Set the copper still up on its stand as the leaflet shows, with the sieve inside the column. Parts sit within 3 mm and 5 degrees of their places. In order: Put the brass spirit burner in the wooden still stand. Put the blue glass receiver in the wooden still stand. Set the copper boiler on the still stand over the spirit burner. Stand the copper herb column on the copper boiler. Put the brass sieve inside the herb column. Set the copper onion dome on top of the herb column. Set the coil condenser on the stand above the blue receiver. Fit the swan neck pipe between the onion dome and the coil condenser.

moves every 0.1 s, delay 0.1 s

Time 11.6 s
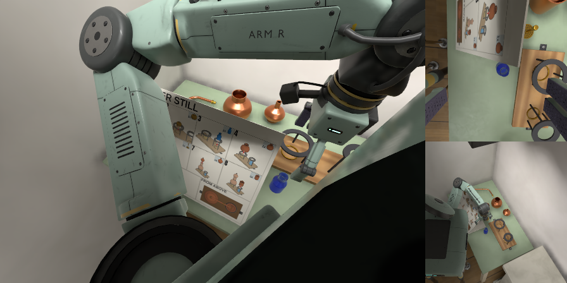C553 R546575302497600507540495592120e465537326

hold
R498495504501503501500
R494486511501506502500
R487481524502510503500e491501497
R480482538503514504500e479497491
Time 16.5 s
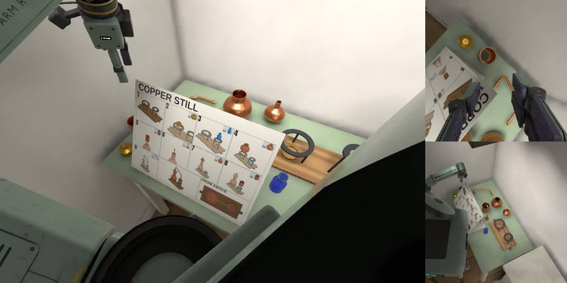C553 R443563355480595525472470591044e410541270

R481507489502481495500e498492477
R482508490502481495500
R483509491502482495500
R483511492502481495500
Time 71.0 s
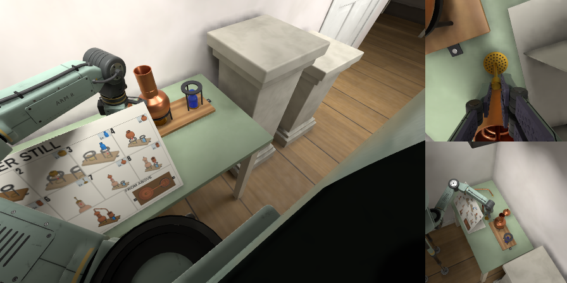C553 R425617351482598495525500403013e406551269

R499448500500516500500e506475492
R500447500500517500500e507476494
R501448501499517500500
R500448502499517500500
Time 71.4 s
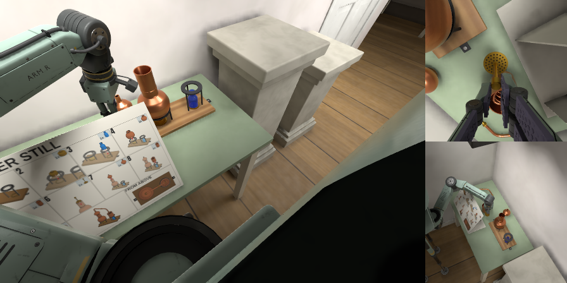C553 R425595351481598500502500400013e408541266

R502448504500517500500
R503449506500518501500e509482504
R505451510500518501500e511481509
R508454514499518500500e512483514
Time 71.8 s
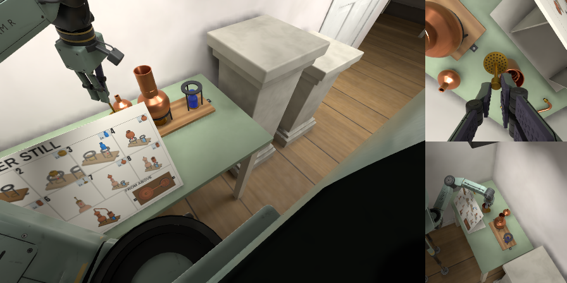C553 R426573353481598504476499403013e412534268

R510458519499519500500e513486520
R513464523500518500500e515488524
R517470530501518501500
R520475536501518501500
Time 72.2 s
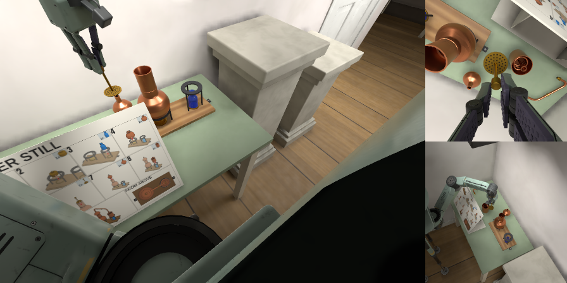C553 R431556361483598508451499413013e418529278

R523482541500518501500
R523490542500518500500
R521500539500518500500e520502533
R517508532501517500500e513504523
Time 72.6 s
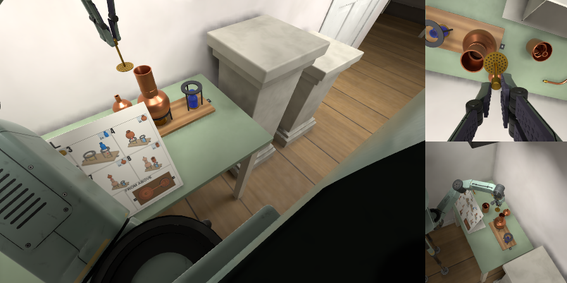C553 R440549378486598511430498429013e428529294

R511514522501514501500
R506518512501511500500
R502513504501506500500
hold
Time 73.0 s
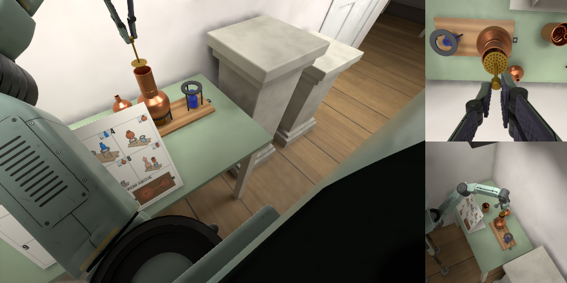C553 R445555386488598514418498443013e428532298

hold
R500506500
R500513500
R500514500
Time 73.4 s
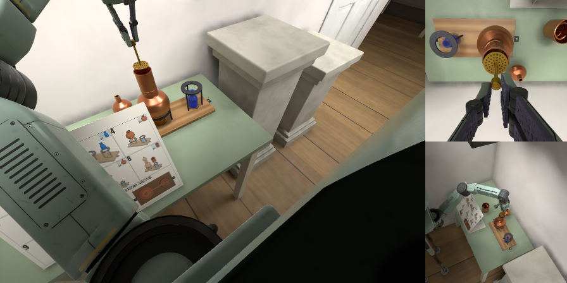C553 R445557386488598515417499444013e427533297

R500512500
R500515500
R500519500
R500521500e493509497
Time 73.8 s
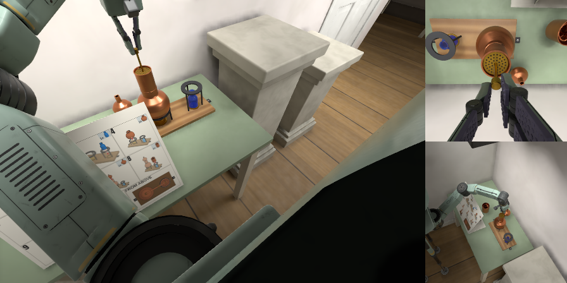C553 R445564386488598515418499443013e425537297

R500522499e493509497
R500521500500500499500e494508497
R500519500
R500515500
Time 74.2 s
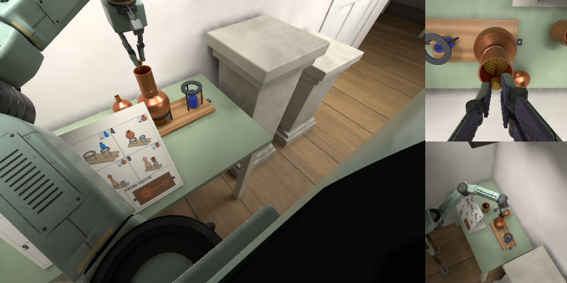C553 R445573386488598515418499443013e422540296

R500510500
R500504500
hold
hold
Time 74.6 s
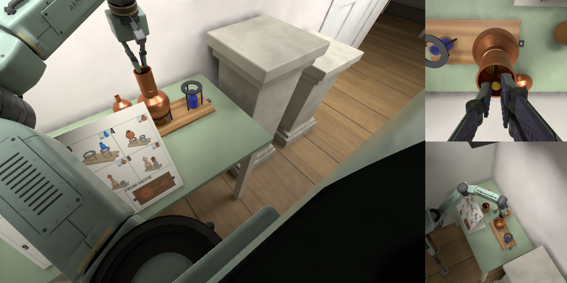C553 R445576386489598515418499443013e421542296

R500500500500500500510
hold
hold
hold
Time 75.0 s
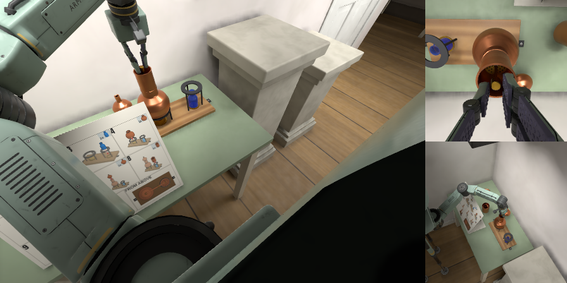C553 R445576386489598515418499443023e421542296

hold
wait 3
R500489500
R499477500500500500540
R495470502500499501540
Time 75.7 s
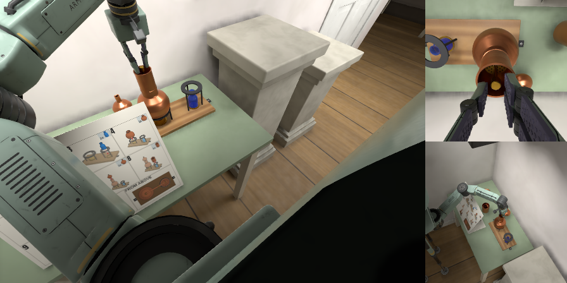C553 R445573386489598515418499443023e423540296

R487473505501499501540
R472478510501499501540e508489503
R459484514501498501540e508493505
R452489517501498501540e509497509
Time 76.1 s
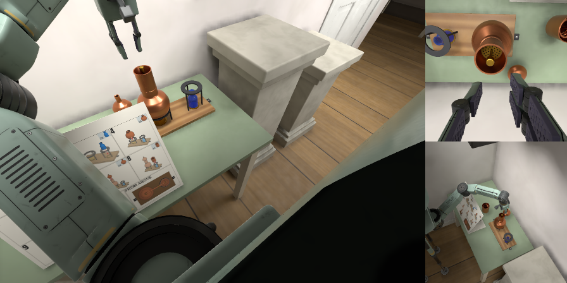C553 R436563389487598516418499442047e426536298

R450494518502498501540
R450503517502498502540
R452515516502498502537
R460530514503497502500
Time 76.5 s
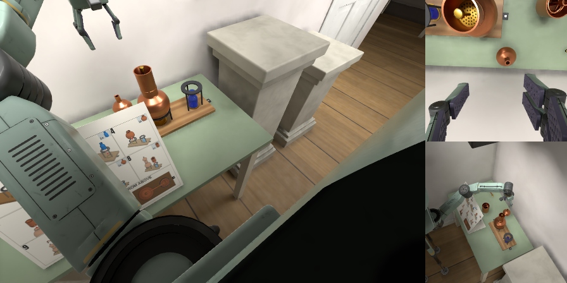C553 R416562396486598517420499440082e430538304

R468542511503497502500
R478549508502498503500e484522492
R486552505502498502500e483521492
R492554503502498501500
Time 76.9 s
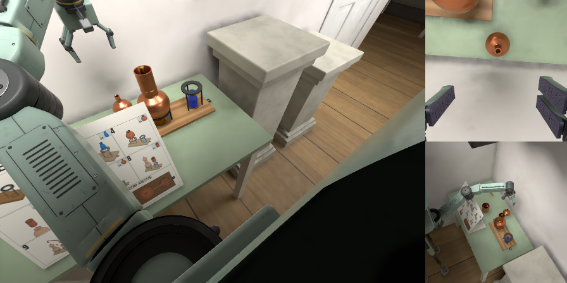C553 R404579400483597519422499437106e424547302

R495555501502498501500
R498553500502498501500
R500550500502498501500e488522491
R500542500
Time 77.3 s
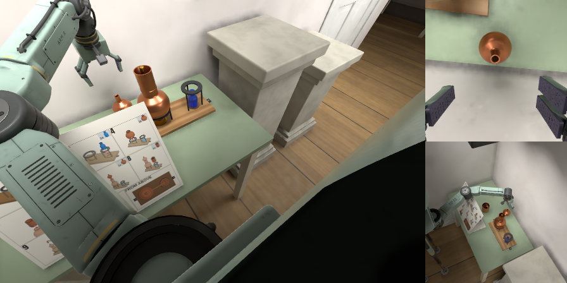C553 R403602401481596521424500435106e418558299

R500532500
R500516500501499500500
hold
R500499500500500500500
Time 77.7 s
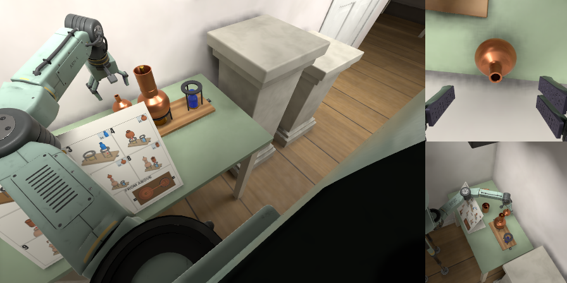C553 R402613401480596522425500434106e416562297

hold
R500500500
hold
Re501489498
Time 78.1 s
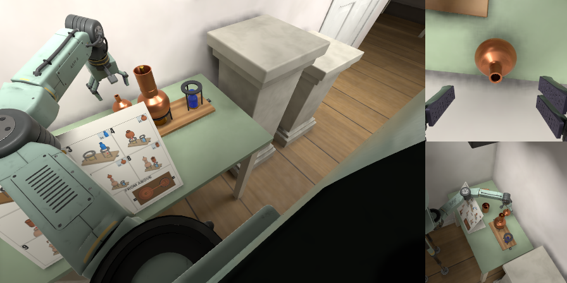C553 R402613401481596522425500434106e416562298

Re504476500
Re506472500
Re506477500
Re507478501
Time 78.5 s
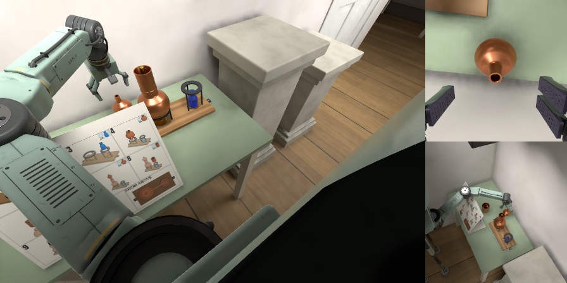C553 R402613401480596522425500434106e418553297

Re508479501
hold
hold
hold
